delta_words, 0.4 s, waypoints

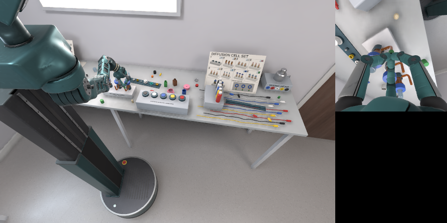R -374 851 946, 0 100 0, -94 0 -34, 0, tips 0 -8 151, 7 4 151, -7 4 150. Base. Camera 986, -3 79 62, 100 3 0

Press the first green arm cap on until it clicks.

R down 6 away 2t500500501i501500501m500501501 B500500500
